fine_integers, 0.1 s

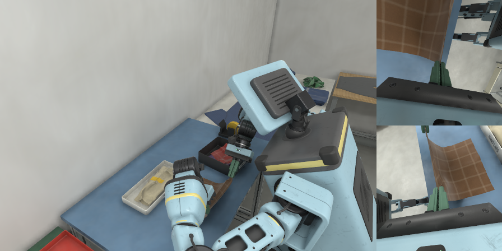R 328 55 105, -1 67 -74, 100 -5 -5, 2. L 329 278 103, -25 -21 -95, -97 0 25, 2. Base. Camera 37 838 821, 47 -72 -50, -84 -54 -1
32831,5538,10468,-18414,-17233,-6581,191,32928,27775,10331,20123,-19652,-438,178,0,0,0

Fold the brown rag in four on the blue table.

34565,5506,11222,-19430,-16101,-5879,0,34753,27719,11087,20036,-19490,-772,0,3,-4,-1
